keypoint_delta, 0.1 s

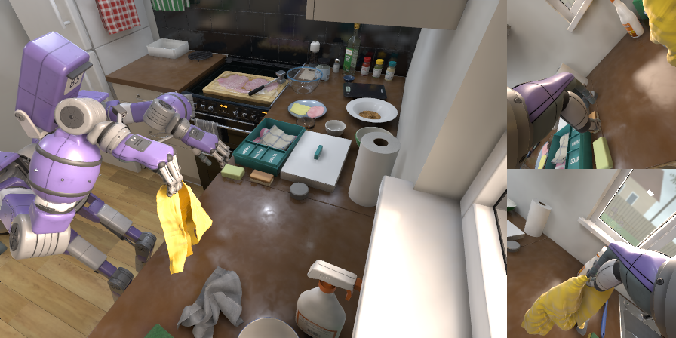R -191 431 449, 25 96 -8, 93 -26 -27, 0, tips 14 44 123, 22 50 126, 2 48 126, -12 47 122. L -148 582 697, 25 95 18, -91 17 37, 35, tips 15 -22 124, 21 -72 126, 4 -72 125, -13 -72 122. Base. Camera 754, -3 66 75, 100 5 0

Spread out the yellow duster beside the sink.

R500500500t507536479i497476487m503487493r500500500 Lt500500500i500500500m500500500r500500500 B500500500
